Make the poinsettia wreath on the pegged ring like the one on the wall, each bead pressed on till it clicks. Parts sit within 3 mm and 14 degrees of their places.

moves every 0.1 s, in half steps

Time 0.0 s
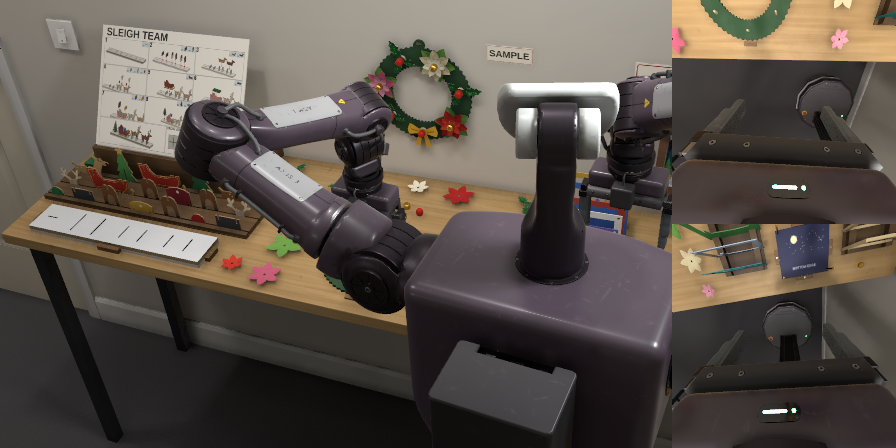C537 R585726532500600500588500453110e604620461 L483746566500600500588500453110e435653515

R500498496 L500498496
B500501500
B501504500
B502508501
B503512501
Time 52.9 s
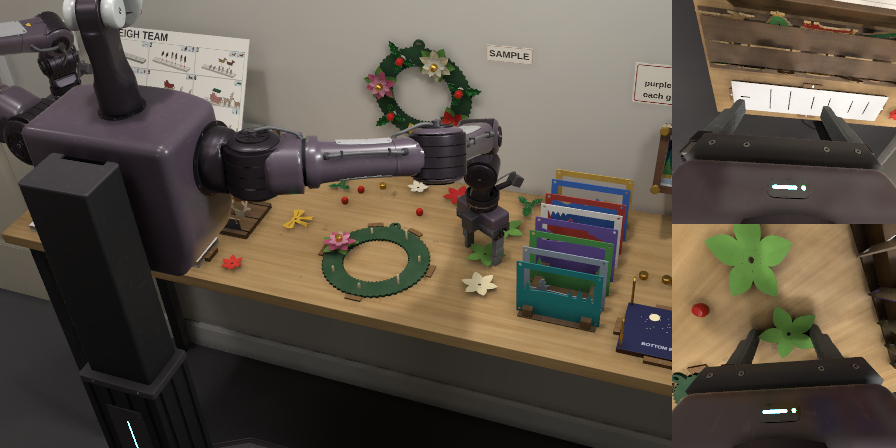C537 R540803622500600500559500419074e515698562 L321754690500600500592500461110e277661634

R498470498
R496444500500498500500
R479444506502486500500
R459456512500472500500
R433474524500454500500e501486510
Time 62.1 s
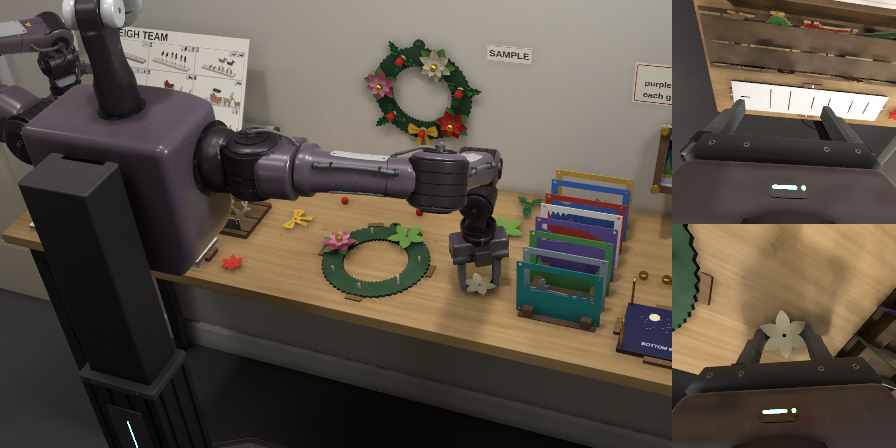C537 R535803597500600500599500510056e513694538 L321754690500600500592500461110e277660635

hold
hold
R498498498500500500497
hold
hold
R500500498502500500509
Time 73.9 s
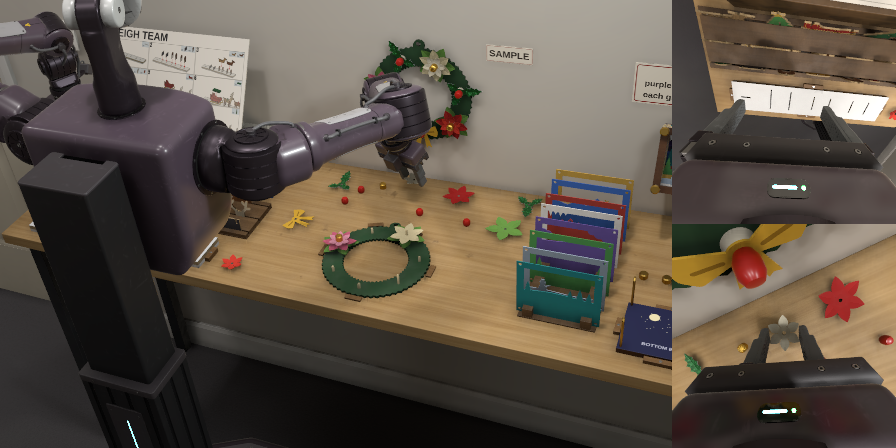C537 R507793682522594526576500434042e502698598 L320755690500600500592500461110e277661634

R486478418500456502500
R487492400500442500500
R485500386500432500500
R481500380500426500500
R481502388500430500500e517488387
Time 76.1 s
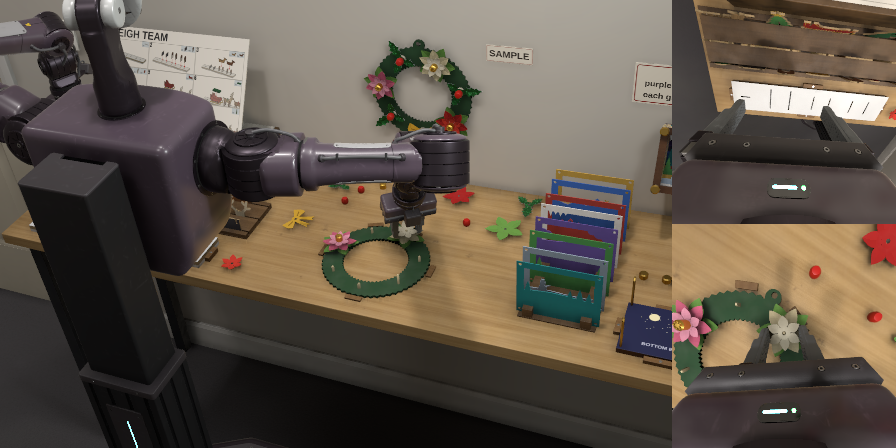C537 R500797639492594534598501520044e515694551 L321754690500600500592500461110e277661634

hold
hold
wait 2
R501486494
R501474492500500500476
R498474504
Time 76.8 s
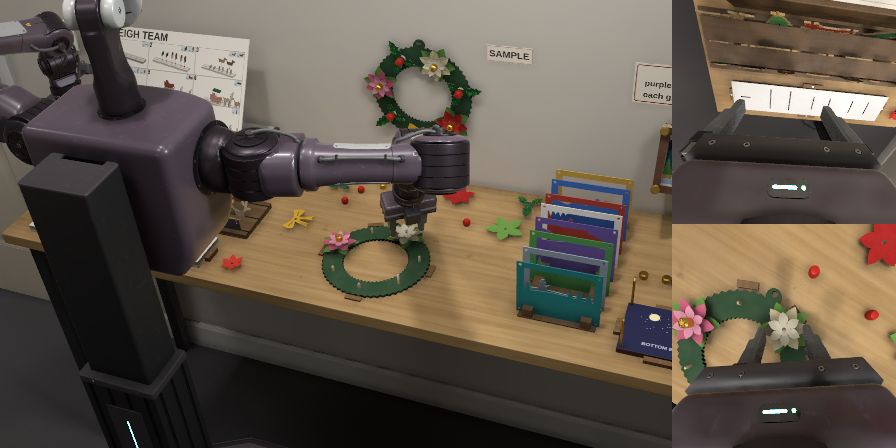C537 R501794639493594534598501520053e515694549 L321754690500600500592500461110e277661634

R494480524498502500500
R487488549496504500500
R484496567496504498500
R483498579496504498500e495494596
R480498582494504499500e486496603
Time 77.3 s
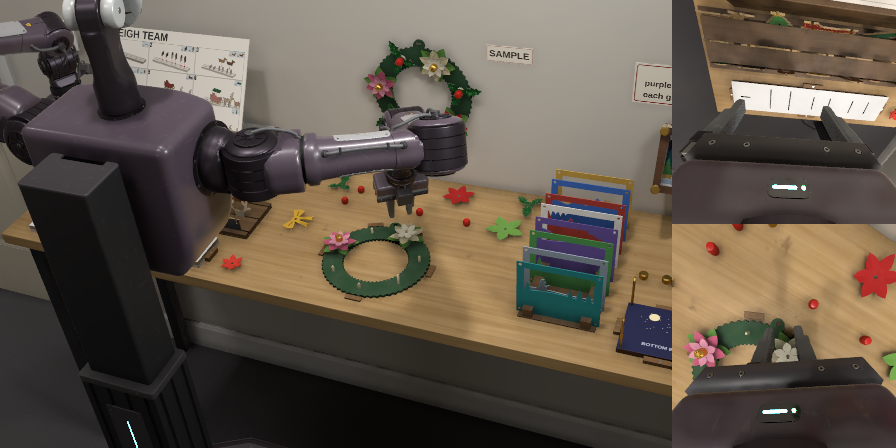C537 R497792653494595531599500517029e515693565 L321754690500600500592500461110e277661635

R480496584496506500500e480498603
R480498582496506500500
R482498583496504498500
R480498584496504500500
R481504579496504500500
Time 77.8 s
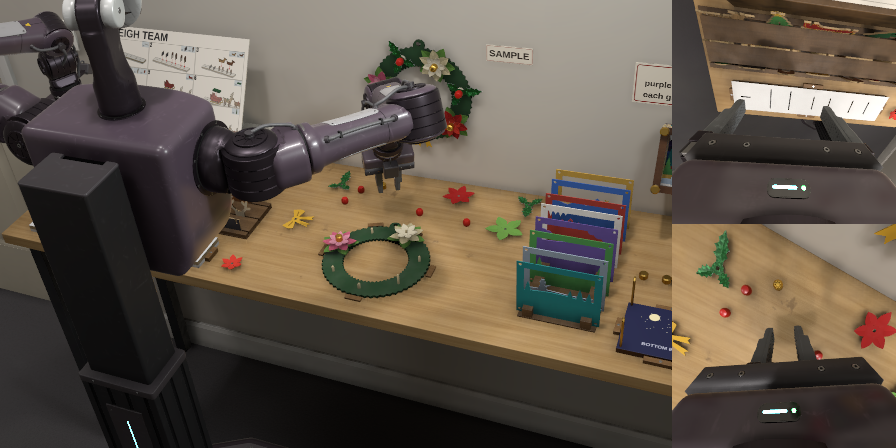C537 R492792677496596526599501513029e507694591 L320754690500600500592500461110e277661634

R483512569496504498500
R489522555
R492526539500502500500
R496516520
R500504502500500500500
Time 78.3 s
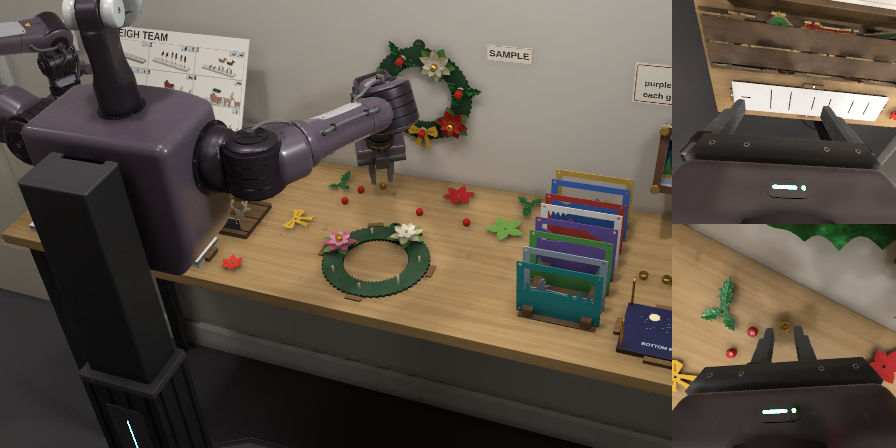C537 R489797691497597524599501510029e497698606 L320754690500600500592500461110e277661634

hold
hold
hold
hold
R502508502
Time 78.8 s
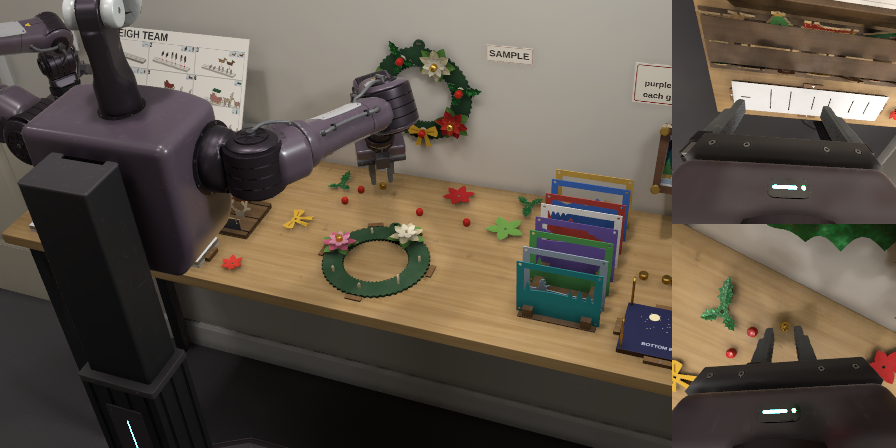C537 R489797691497597524599500510029e497698606 L320754690500600500592500461110e277661634

R504516504
R502520504
R500518502
hold
R500500498
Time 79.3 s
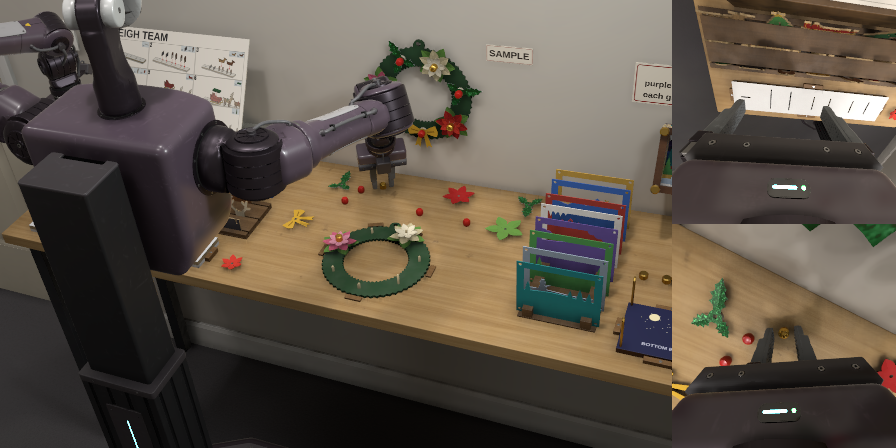C537 R489802692497597524599500510029e495701608 L320754690500600500592500461110e277661634

R500498498500500500471
hold
R500502496
hold
hold
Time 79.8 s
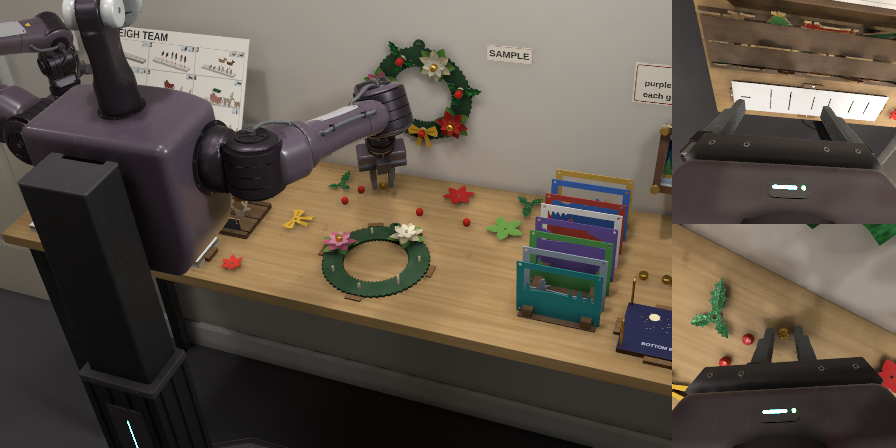C537 R489802692497597524599500510029e494701608 L320754690500600500592500461110e277661634

hold
hold
hold
hold
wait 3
R501472490e506480497
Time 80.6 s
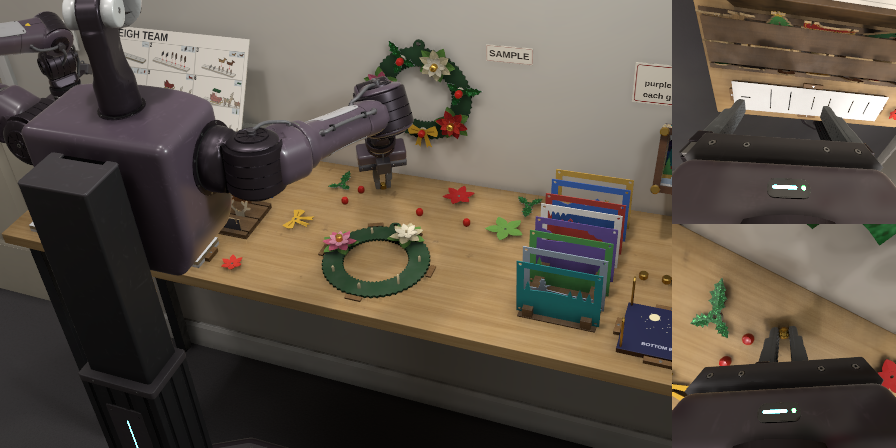C537 R489802692497597524599500510014e494701608 L320754690500600500592500461110e277661634

R502448482
R507446469
R508460457
R513478443
R517492431
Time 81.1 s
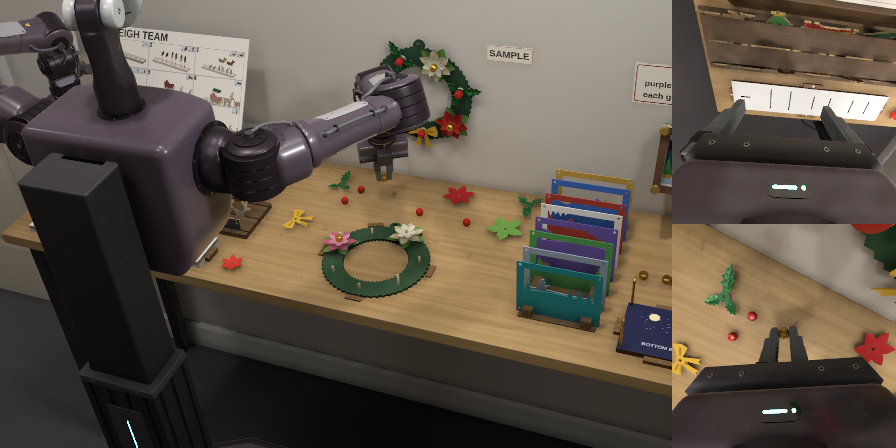C537 R491791683497597524599500510014e503694598 L320754690500600500592500461110e277661634

R517498421
R518500415e534492433
R518500413e529488430
R518500413
R518500413
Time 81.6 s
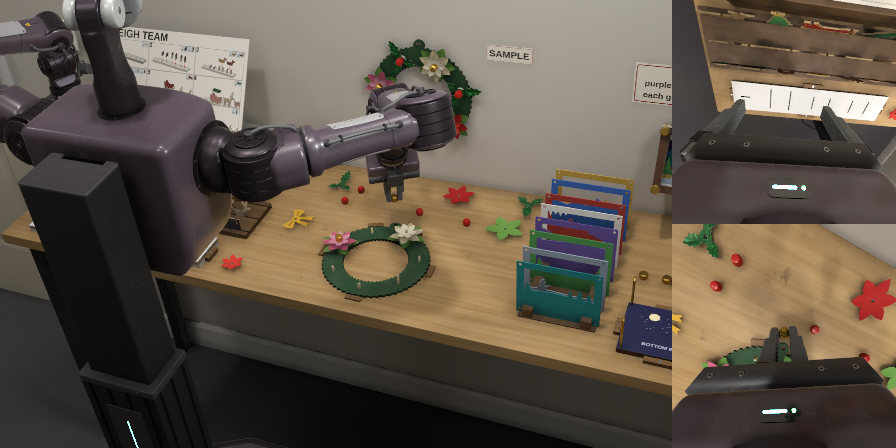C537 R496791661497597524599500510014e512692578 L320754690500600500592500461110e277661634

R518502415
R517502423
R514502433
R511506449
R507508467
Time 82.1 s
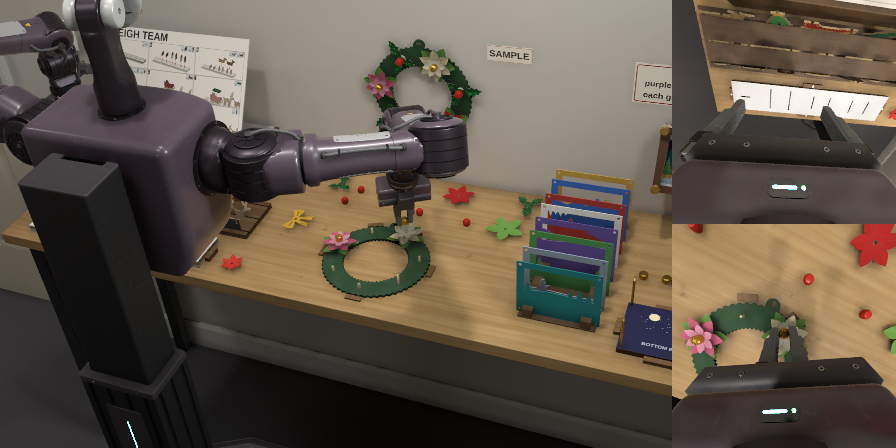C537 R500792642497597524599500510014e515692559 L320754690500600500592500461110e277661634

R504506482
hold
hold
R498498498
hold
R498500498
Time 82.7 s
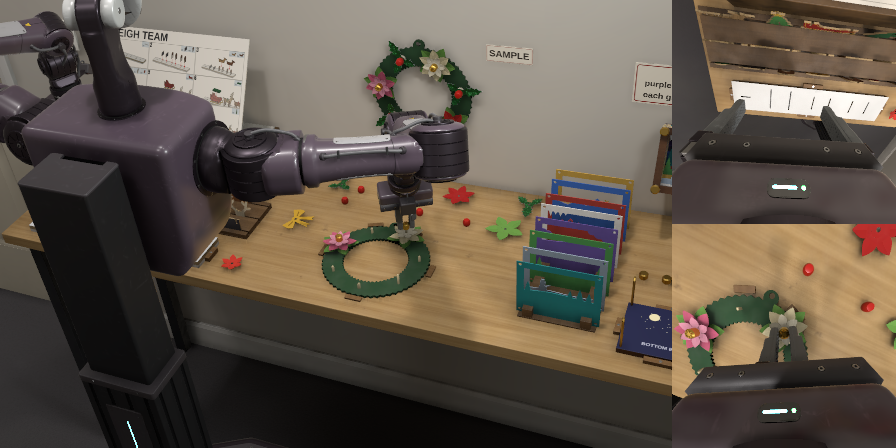C537 R500793640497597524599500510014e515693557 L320754690500600500592500461110e277661634

R498504498
R498508498
R500508498
R500508500
R500508500
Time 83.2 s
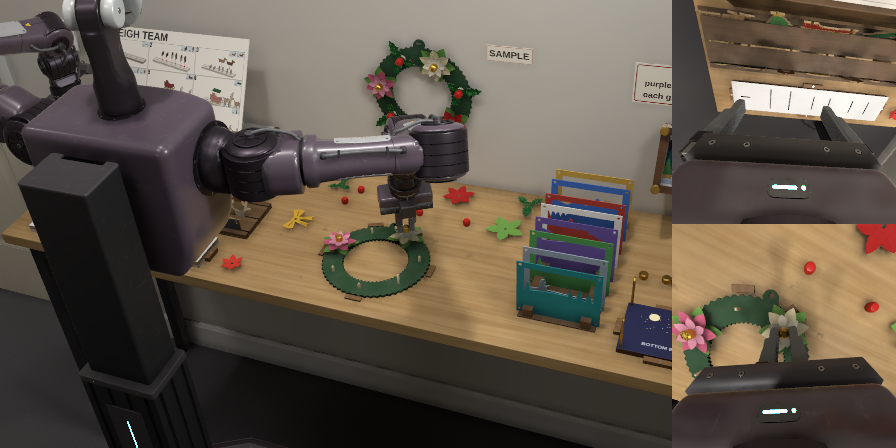C537 R500795640497597524599501510014e515693558 L320754690500600500592500461110e277661634

R500508498
R498508496
R498510496
R498512496
hold
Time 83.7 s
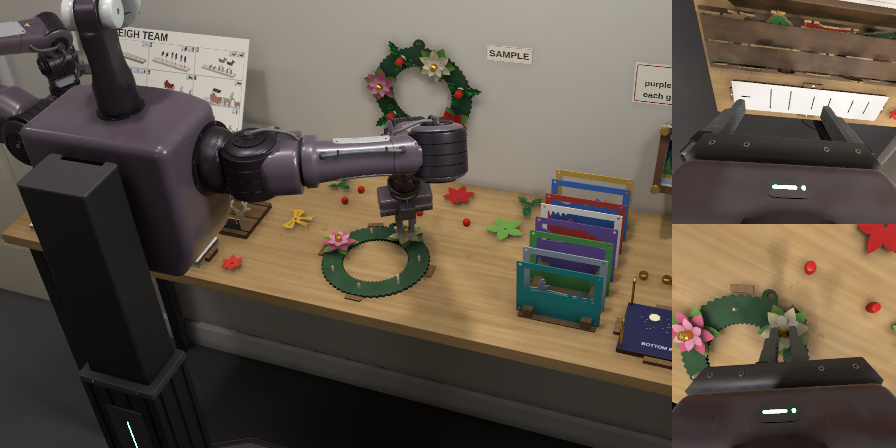C537 R500796640497597525599500510014e515694558 L320754690500600500592500461110e277661635

hold
R500506496500500500513
R500502496
hold
hold
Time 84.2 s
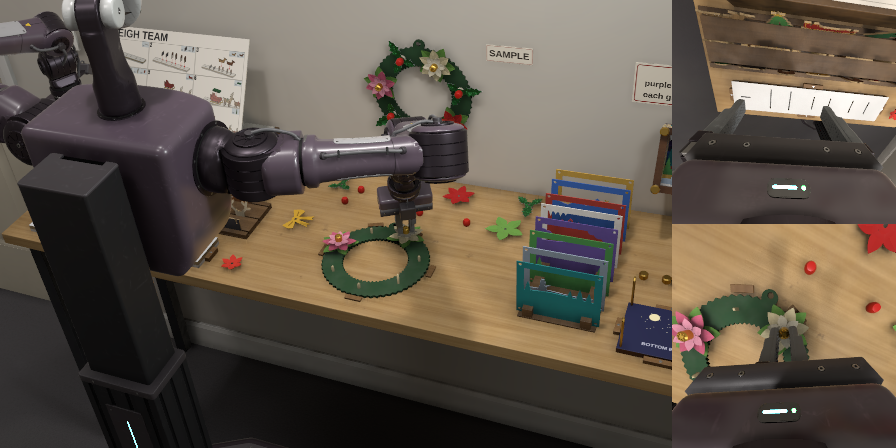C537 R500796640497597524599500510021e515694558 L320754690500600500592500461110e277661635

hold
hold
hold
hold
R500490496
R503480492500500500540
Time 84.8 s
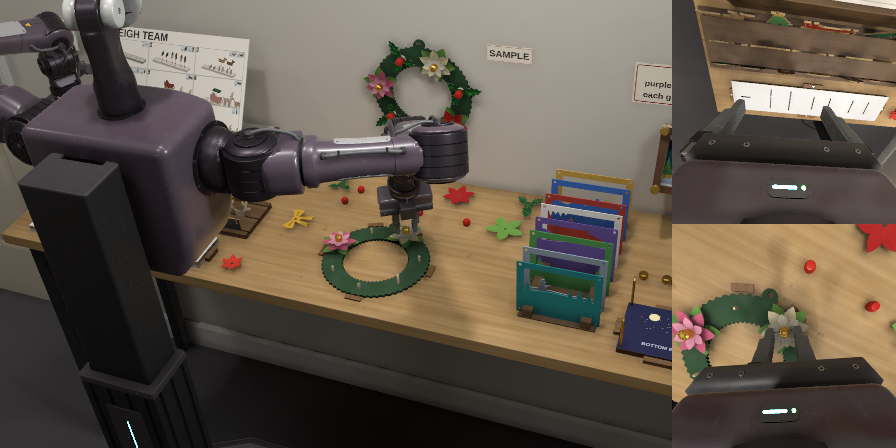C537 R500795639497597525599500510027e515694557 L320754690500600500592500461110e277661634

R515478493498502500540
R533482495494504499540
R552488499492506499540e502488516
R568496502492508499540
R578500503490510499540
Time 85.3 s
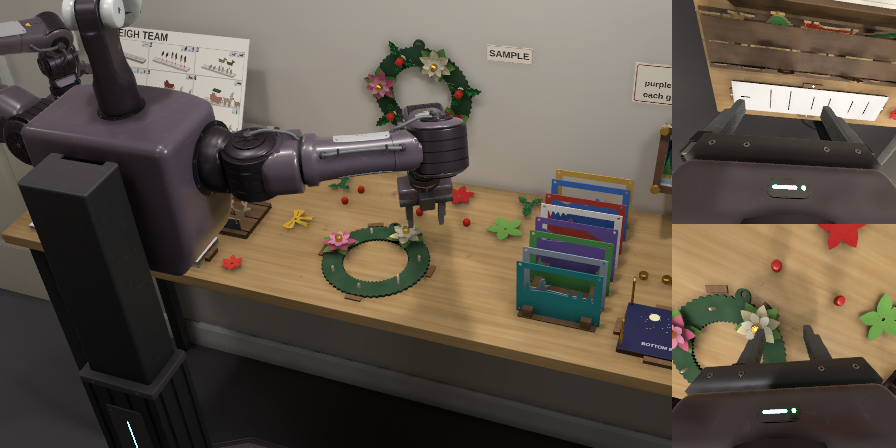C537 R514792639499598518600500505062e515692558 L320754690500600500592500461110e277661634

R584500502488510501532
R586498500488510501500
R586500500488510499500
R586500502488510499500e490498561
R584500502488510499500e489498569
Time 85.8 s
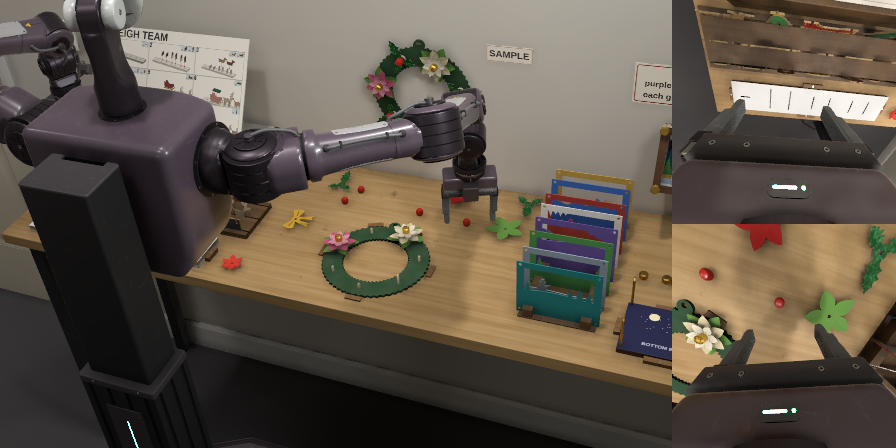C537 R538792640499600507600501495087e514691570 L321754690500600500592500461110e277661634

R578504501490510499500
R568514500492508499500
R552526499494506499500
R534530499496504500500
R518522498
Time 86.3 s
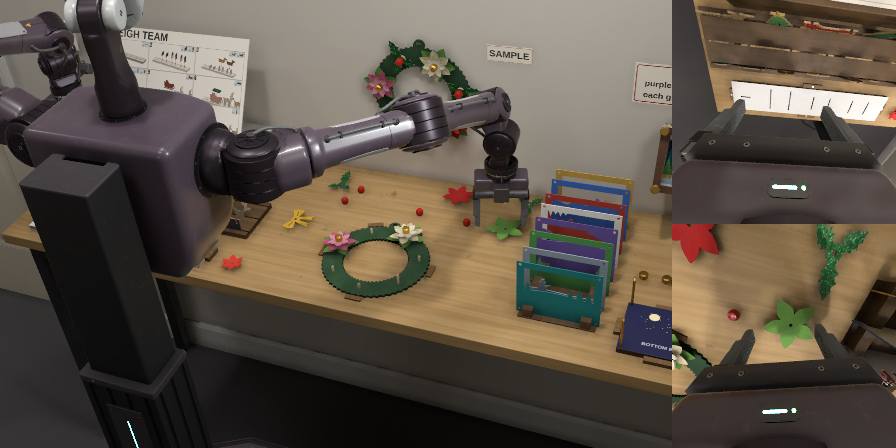C537 R552798641499600500599501489087e509697586 L321754690500600500592500461110e277661634

R504506498
hold
hold
hold
hold
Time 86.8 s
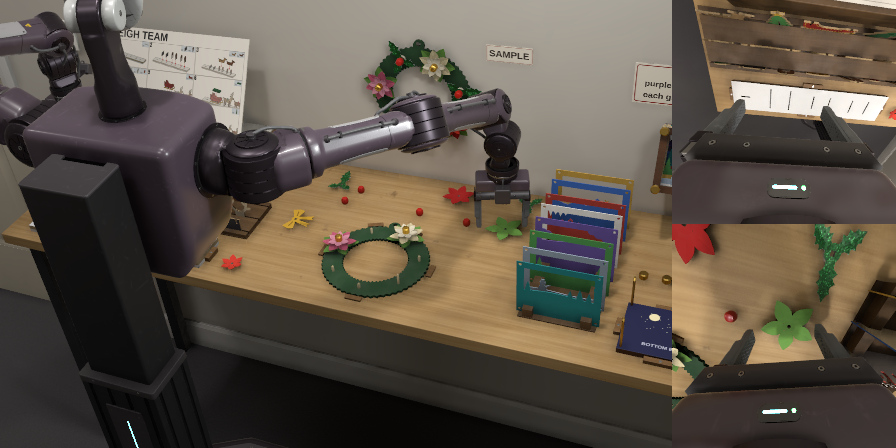C537 R552799641499600501599501489087e509698587 L321754690500600500592500461110e277661634

hold
R496498498
R496498498
hold
hold
R500506500
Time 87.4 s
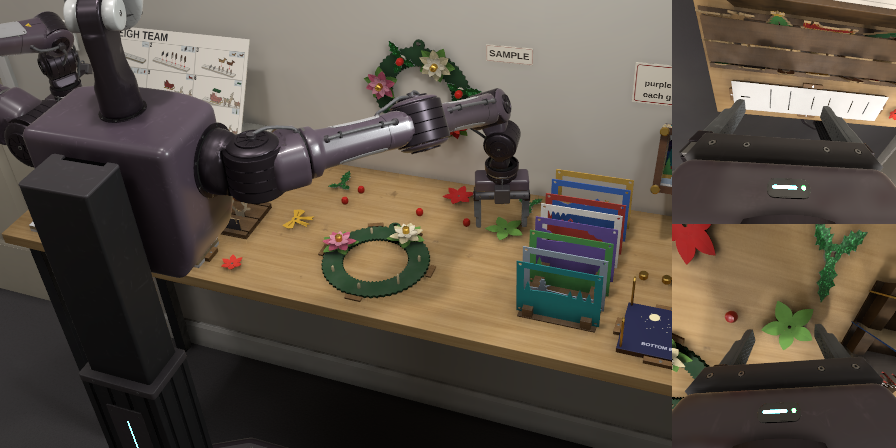C537 R552799641499600501599501489087e509698587 L321754690500600500592500461110e277661634

R502512502
R500516500
R498516498500500500485
R498512498
R498506498
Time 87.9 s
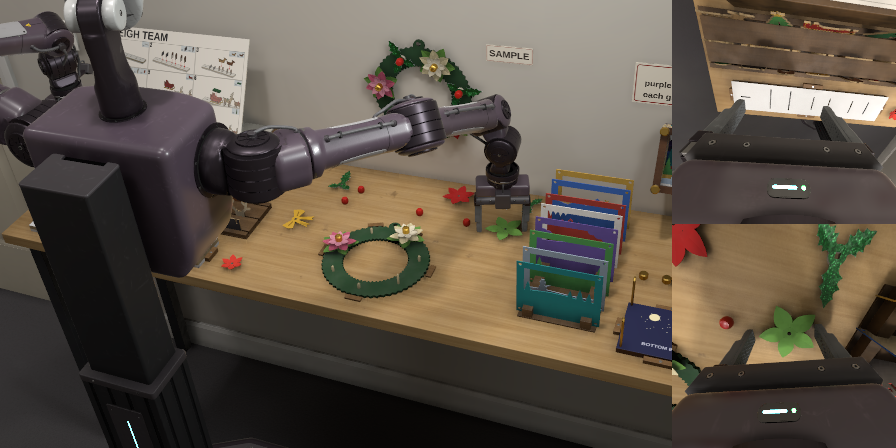C537 R553803641499600500599501490087e507701590 L321754690500600500592500461110e277661634

hold
hold
hold
hold
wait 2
R498470498
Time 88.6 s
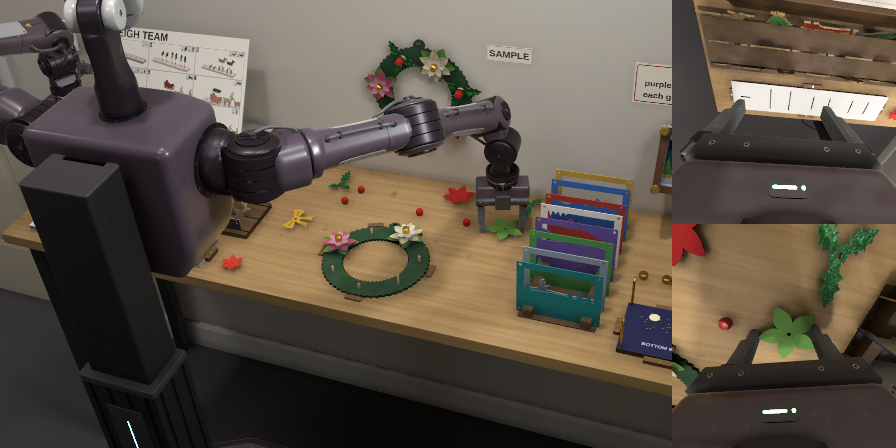C537 R553803641499600500599501490074e507701590 L321754690500600500592500461110e277661634

R496444496
R483442486500502500500
R466456477498506500500
R449476465500508500500
R434492456500510500500
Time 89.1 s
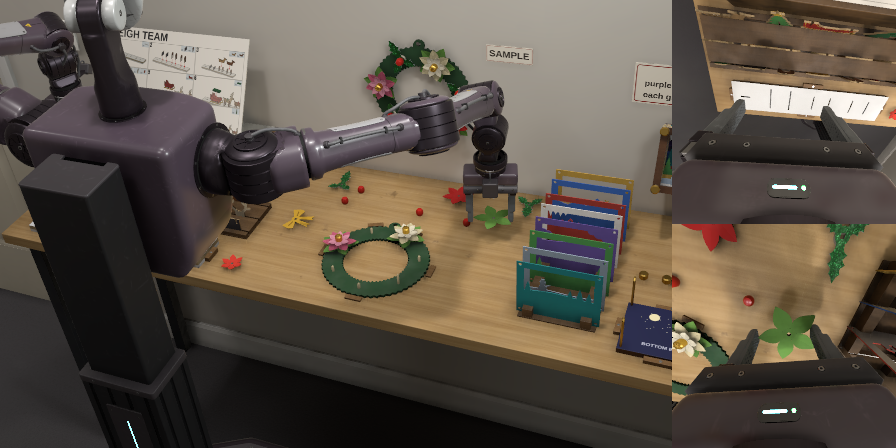C537 R544792636500600500599500485074e513693577 L320754690500600500592500461110e277661634

R422498450500514500500
R415498448500514500500e509492429
R411498445500514502500
R411498447500514502500
R413500448500514500500
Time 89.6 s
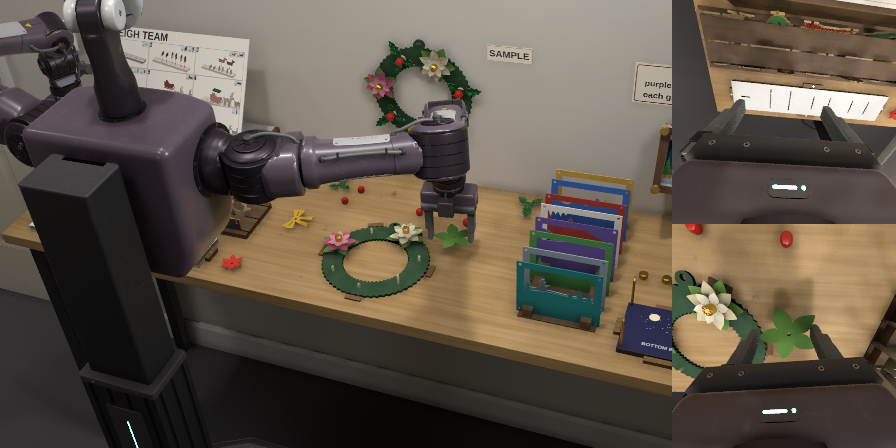C537 R521791622500600500596500471074e515692556 L320754690500600500592500461110e277661634

R413500446500514500500
R413498446500514502500
R415500446500512502500
R422504450500512502500
R432506457500510502500
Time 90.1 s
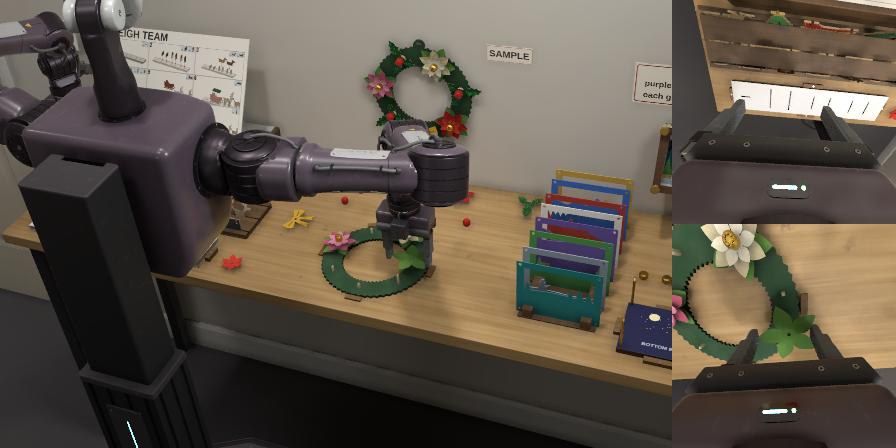C537 R499792608500600501591500459074e514694542 L320754690500600500592500461110e277661634

R447510467500508500500
R464512477500506500500
R483508488
R494504495
hold
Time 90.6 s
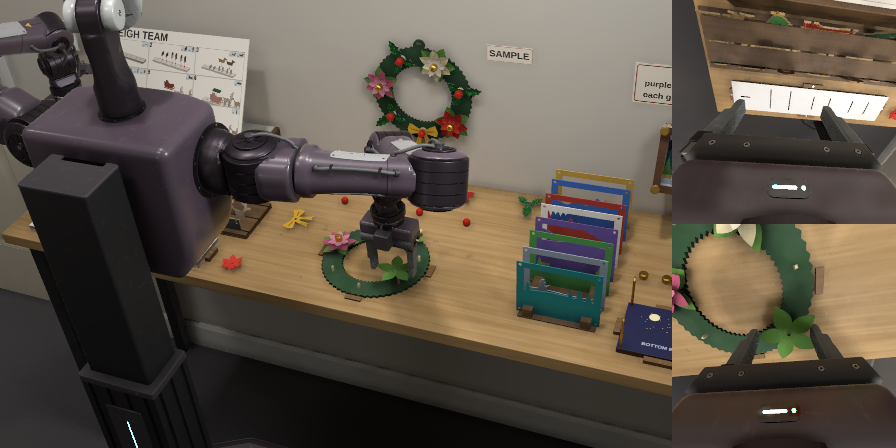C537 R492794604500600500590500456074e513694540 L320754690500600500592500461110e277661634

hold
hold
hold
R500498498
R502498498
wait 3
R500502498
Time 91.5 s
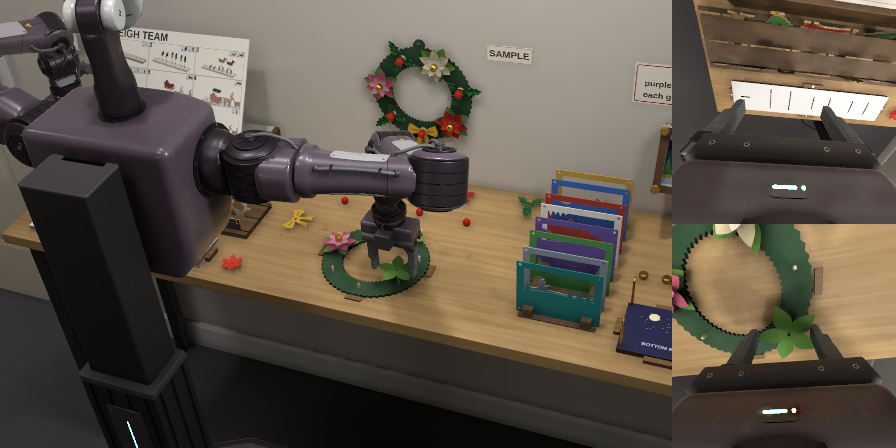C537 R492794604500600500590500456074e513694540 L320754690500600500592500461110e277661634

R500504498
R500506498
R500508498
R498512498
R498516498
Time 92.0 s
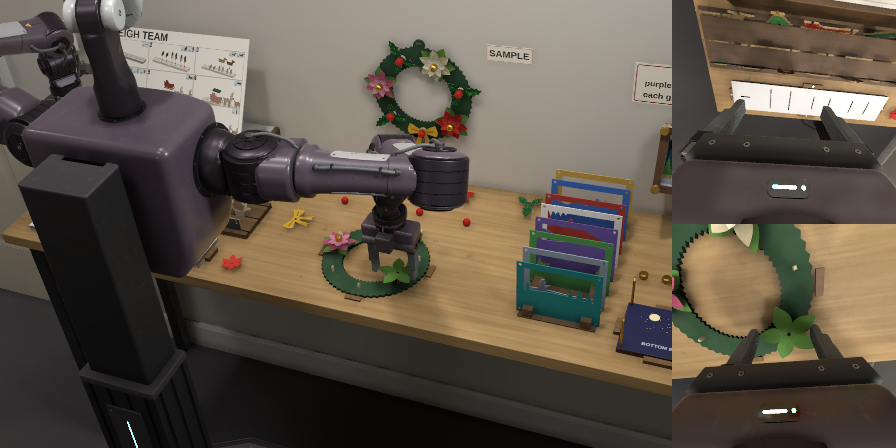C537 R492796604500600500590500456074e513695540 L320754690500600500592500461110e277661634

R500516498
R500516498
R500516498
R498516498500500500510
hold
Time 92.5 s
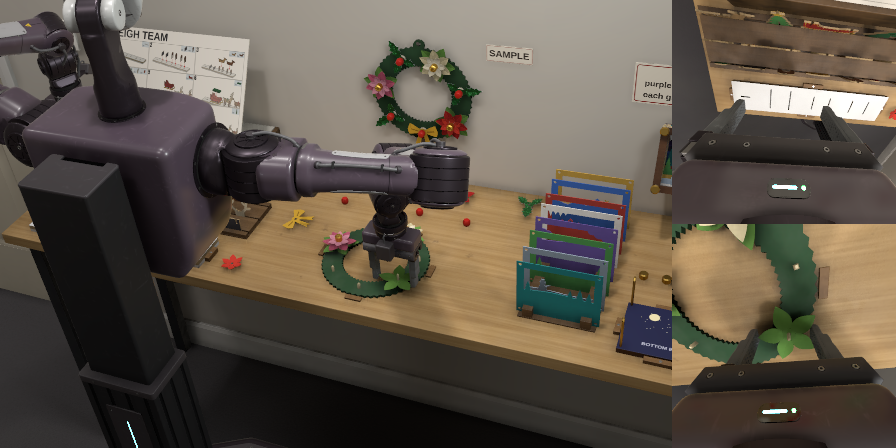C537 R492801604500600500590500456074e514696542 L320754690500600500592500461110e277661634

R500502498
hold
hold
hold
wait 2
R500474500
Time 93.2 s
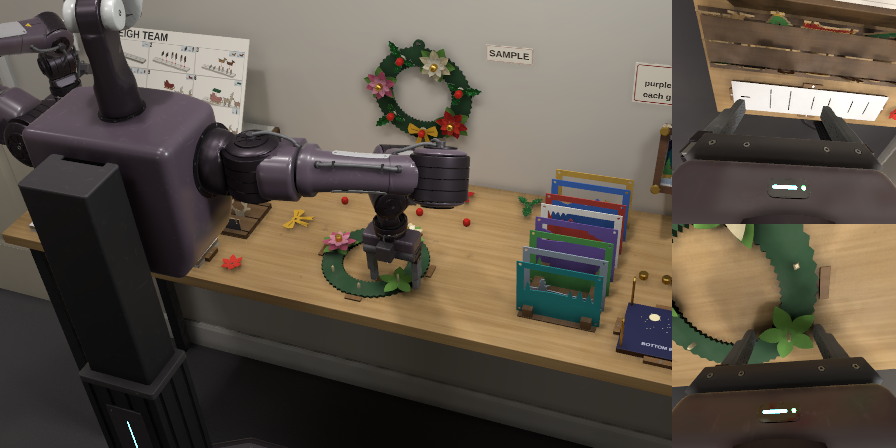C537 R492801604500600500590500456084e514696543 L320754690500600500592500461110e277661634

R500452502500500500487
R507450513502500500500
R517462528504500498500
R528480549504500498500e509490535
R536494564504502496500e511490553
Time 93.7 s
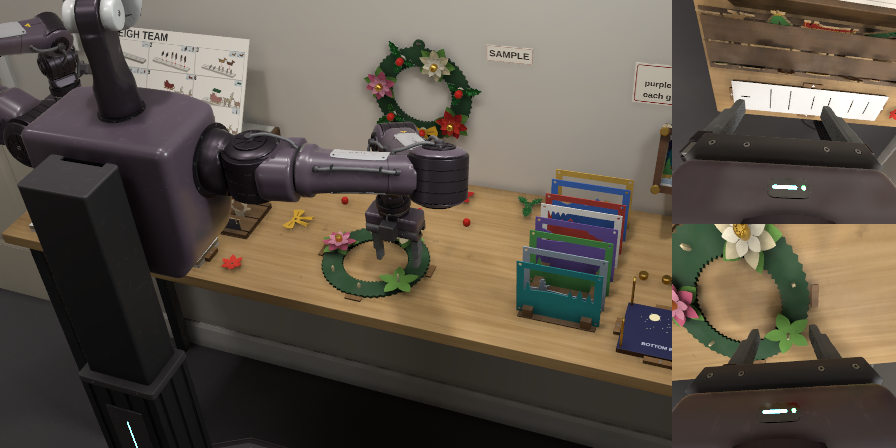C537 R496791610501600503590501456071e514694543 L320754690500600500592500461110e277661634

R543498574506502497500e510492559
R547498581508500497500e504492561
R547498581509500495500
R545498581509502495500
R545498581508502497500
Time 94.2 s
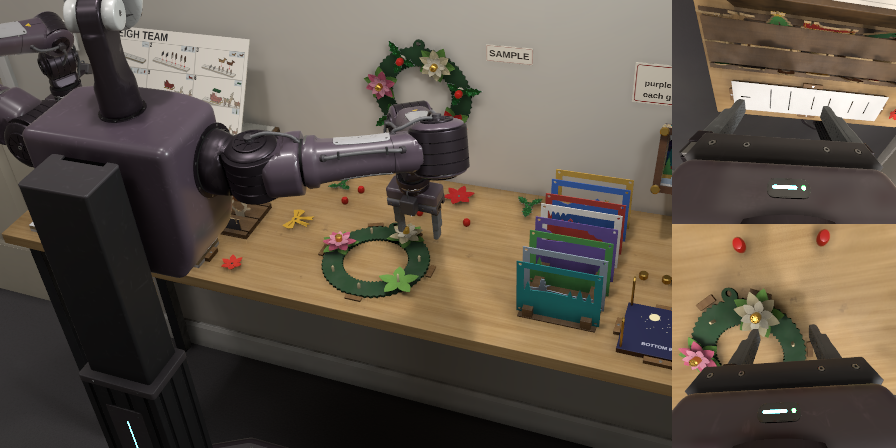C537 R509791633504600509589500455071e515692559 L320754690500600500592500461110e277661634

R546498583508502497500
R546500583509502495500e492498566
R546500583509500495500e490498567
R547498581509500495500e483502569
R545498579509502495500
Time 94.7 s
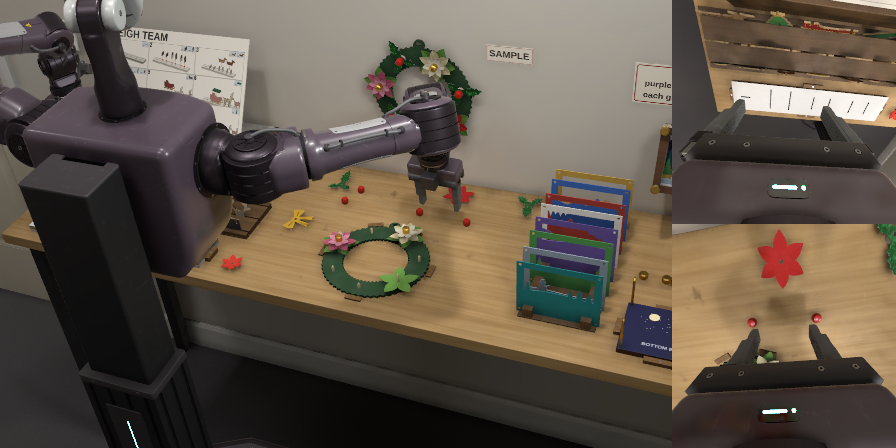C537 R522791656508598516589500454071e513692577 L321754690500600500592500461110e277661634

R543506574508502497500
R538514568506502497500
R531526553504500496500
R522532540504500496500
R512522519
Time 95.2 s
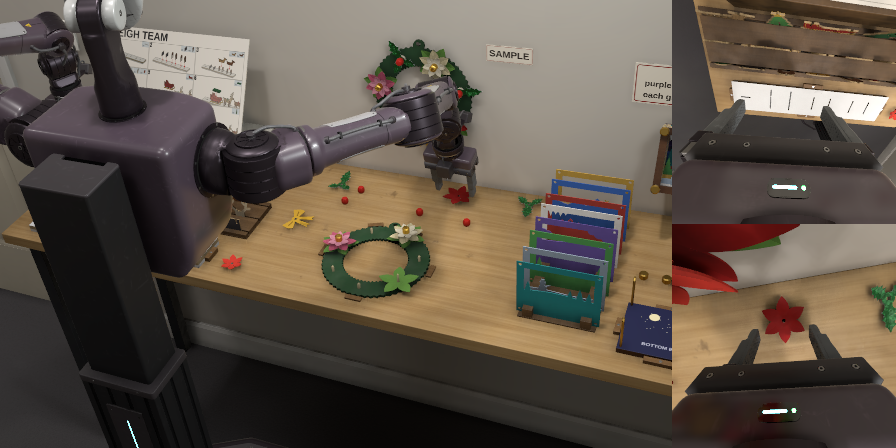C537 R531797673511597521588500453071e506698593 L320754690500600500592500461110e277661634

hold
hold
hold
hold
hold
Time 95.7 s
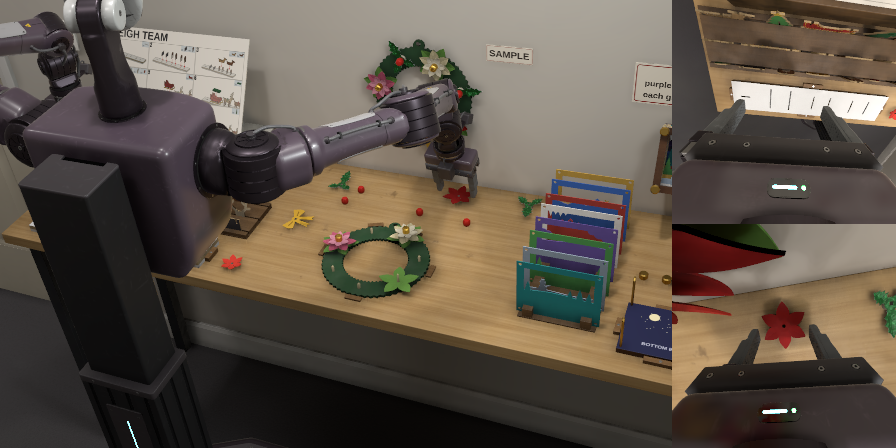C537 R532798674511597521588500453071e505698593 L320754690500600500592500461110e277661634

R502508502
R504516504
R504518504
R504516502
R500510500
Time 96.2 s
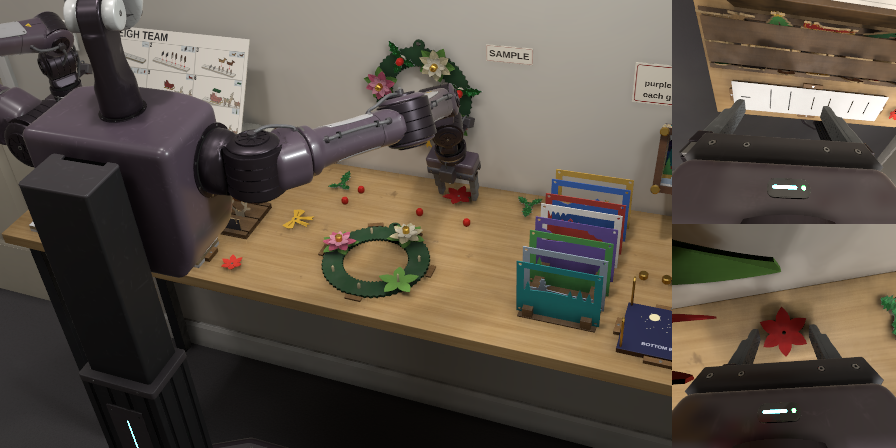C537 R533802676511597521588500453071e504701596 L320754690500600500592500461110e277661634

hold
hold
R500498496502500500497
hold
R500500498
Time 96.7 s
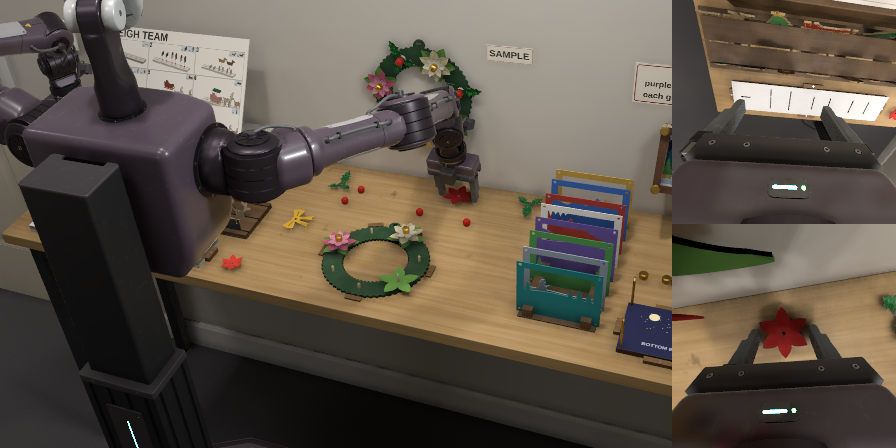C537 R533802676511597522588500453071e504701596 L320754690500600500592500461110e277661634

hold
R500498498500500500497
hold
R498498496500500500497
hold
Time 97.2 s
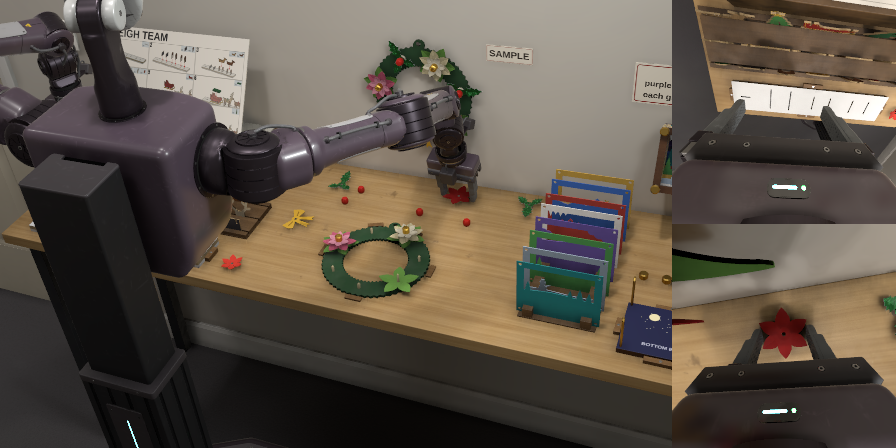C537 R533802676511597522588500453062e504702596 L320754690500600500592500461110e277661634

R500498498500500500497
hold
hold
R498500496500500500497
hold
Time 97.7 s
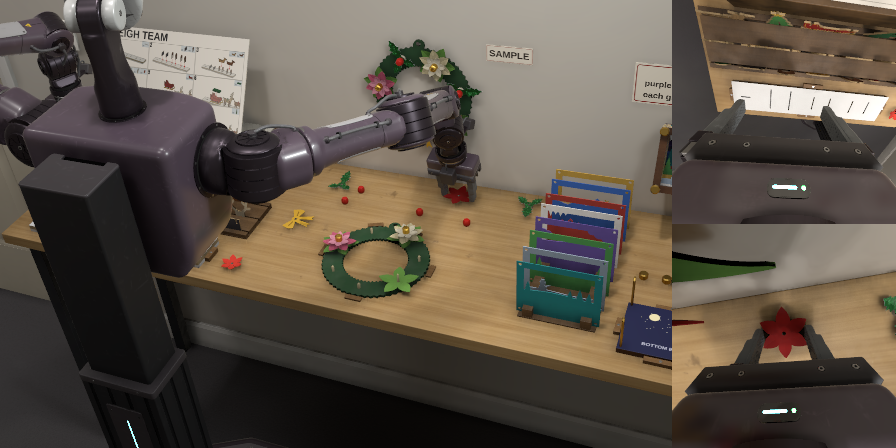C537 R533802676511597522588500453058e503702596 L320754690500600500592500461110e277661634

R498498496500500500496
R500498498500500500509
R500498498500500500497
R498498498500500500496
hold
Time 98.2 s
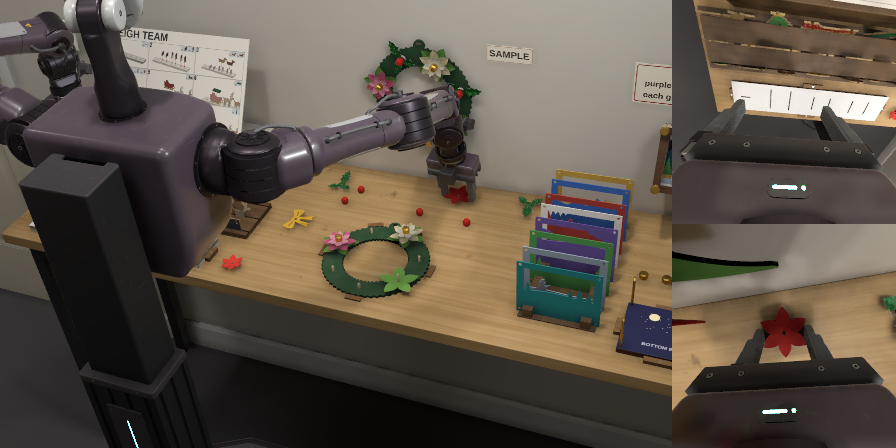C537 R533802676511597521588500453056e503702596 L320754690500600500592500461110e277661634

R500498498500500500509
R500498496500500500497
hold
R500498498500500500513
R500498498
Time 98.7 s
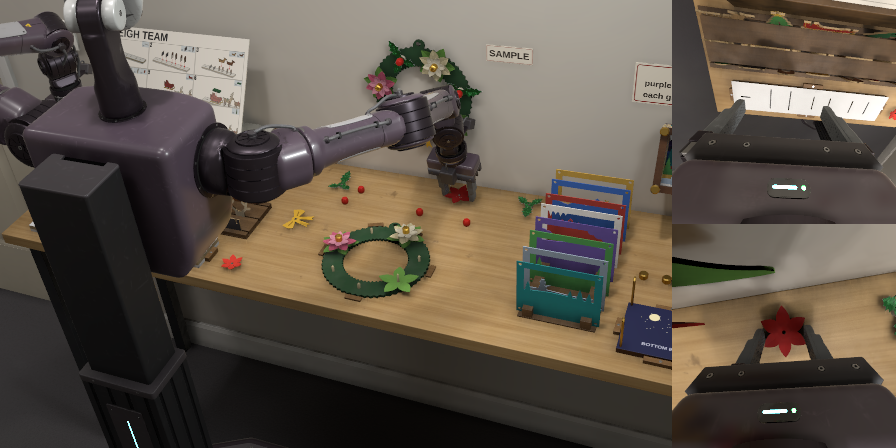C537 R533802676511597521588500453056e503702597 L320754690500600500592500461110e277661634

hold
hold
hold
hold
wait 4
R498498496
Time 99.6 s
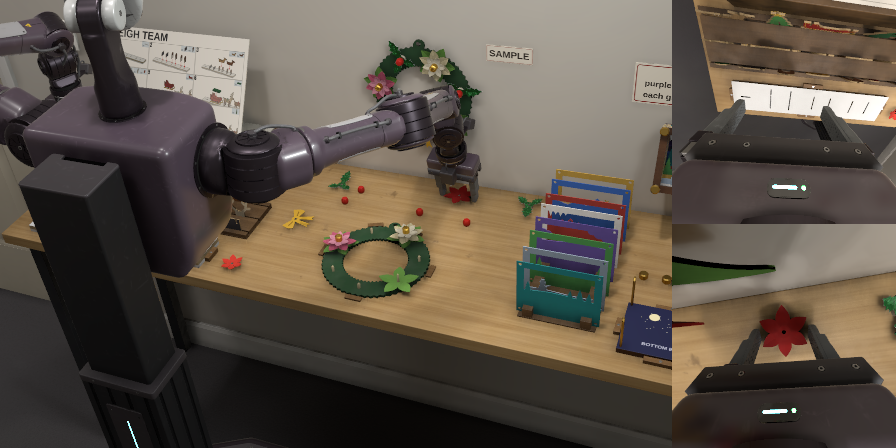C537 R533802676511597521588500453068e503702597 L320754690500600500592500461110e277661634

hold
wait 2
R500498498500500500497
hold
R498500496
hold
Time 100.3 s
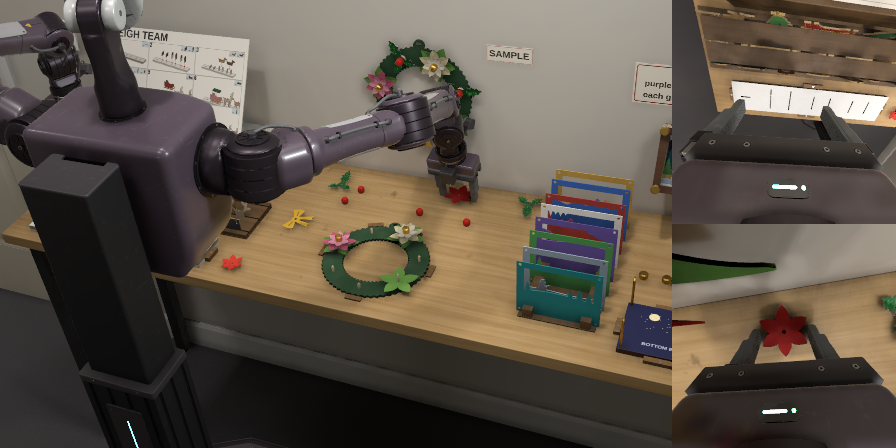C537 R533802675511597521588500453065e503702596 L320754690500600500592500461110e277661634

R498498498502500500497
R500498498
R500498496500500500497
hold
hold
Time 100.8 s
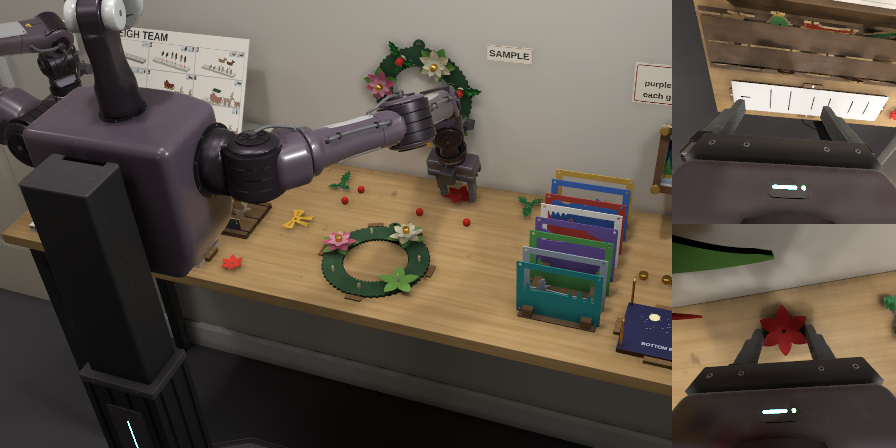C537 R533802675511597521589500453060e504702596 L320754690500600500592500461110e277661634

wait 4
R500498498500500500497
R500498498500500500496
R498500498500500500509
hold
hold
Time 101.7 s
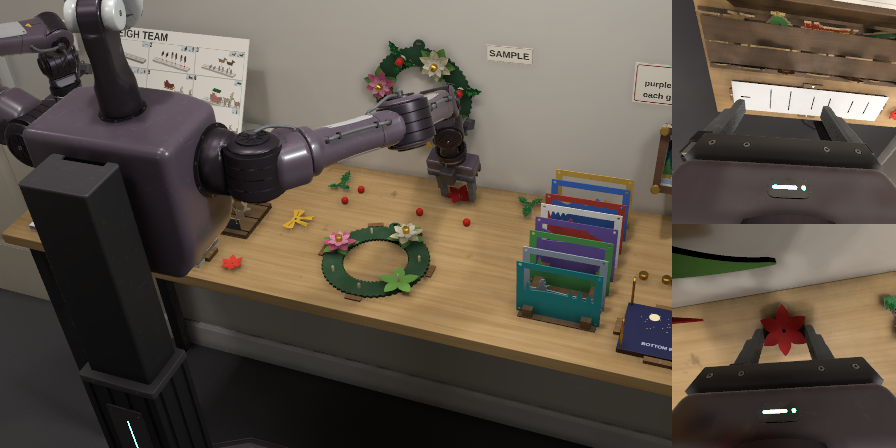C537 R533802675511597521588500453058e503702596 L320754690500600500592500461110e277661634

R500498498500500500497
hold
hold
R498498496500500500509
hold
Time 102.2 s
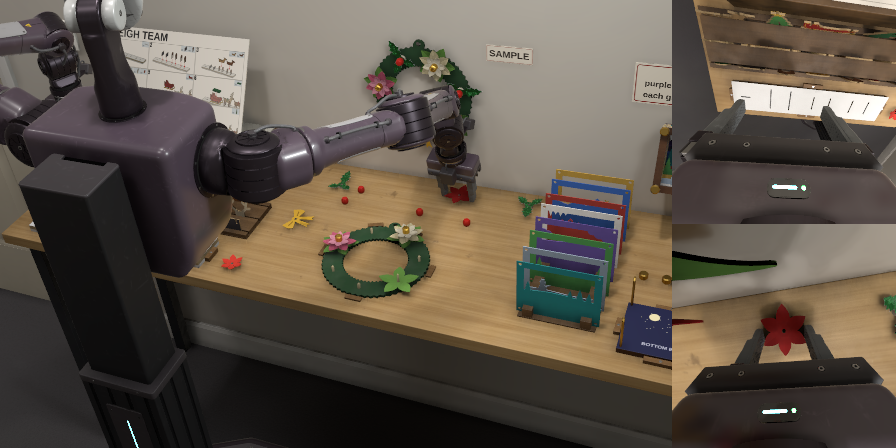C537 R533802675511597521588500453058e503702596 L320754690500600500592500461110e277661634

hold
R500498498502500500497
hold
R498500496500500500500
R498498496500500500509
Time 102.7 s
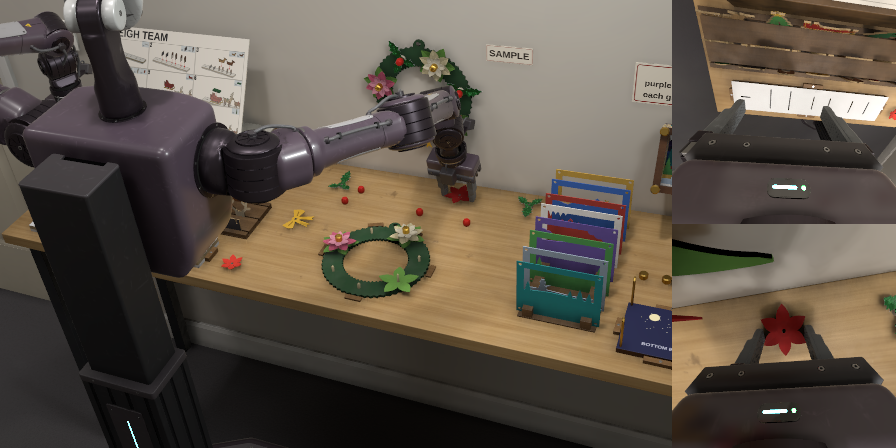C537 R533802675511597522589500453057e504702596 L320754690500600500592500461110e277661634

hold
R500498498500500500497
hold
hold
hold
